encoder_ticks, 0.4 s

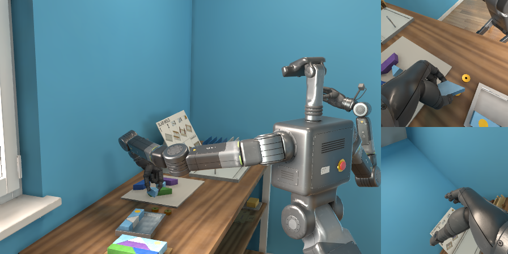R joints -1 43 75 135 -84 63 -106, 284 -400 460, 63 77 8, 73 -62 28, 96, tips 15 -12 123, 21 106 124, 4 106 125, -13 107 122, -28 104 102. L joints 75 40 -58 43 92 -114 -76, 481 383 92, -40 23 -89, 5 97 23, 19, tips 15 -22 124, 15 -68 125, 7 -45 63, -10 -43 56, -22 -42 51. Torso joints 298. Base. Camera -971 1384 736, 76 -62 -21, -63 -78 2
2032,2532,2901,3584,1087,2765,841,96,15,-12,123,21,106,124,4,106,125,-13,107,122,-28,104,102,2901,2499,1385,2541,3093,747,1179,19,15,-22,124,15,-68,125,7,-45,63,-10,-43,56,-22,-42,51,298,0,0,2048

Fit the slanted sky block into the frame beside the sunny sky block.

2032,2531,2901,3584,1087,2766,840,96,15,-12,123,21,106,124,4,106,125,-13,107,122,-28,104,102,2965,2637,1134,2781,3162,750,944,4,16,-38,121,17,-53,121,7,-45,63,-10,-43,55,-22,-42,51,298,0,0,2048
